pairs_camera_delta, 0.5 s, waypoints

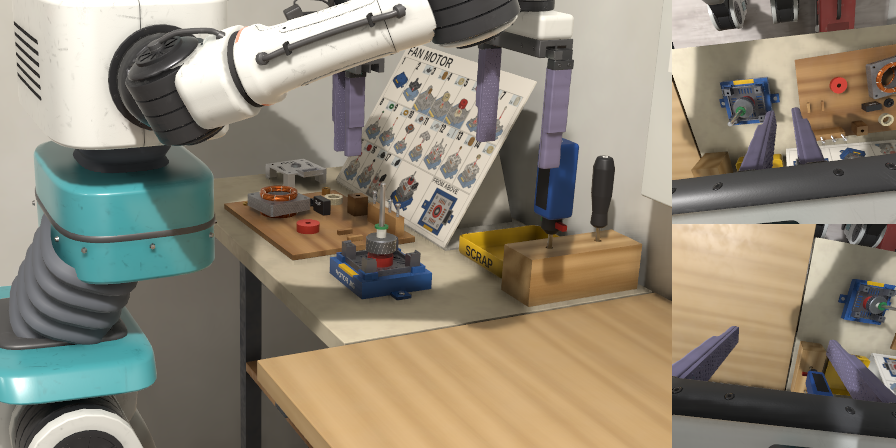R 223 -99 1327, -2 95 31, -42 -30 86, 128. L 17 -117 1599, -1 95 31, -45 -28 84, 23. Base. Camera 575, 2 -95 -31

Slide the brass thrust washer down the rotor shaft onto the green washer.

R: position x=+0 y=+0 z=+0 rotation rx=+0.0 ry=+0.0 rz=+0.0 | L: position x=-100 y=+8 z=+159 rotation rx=+0.1 ry=-4.5 rz=-1.0 | base forward=+0 left=+0 turn_left=+0.0
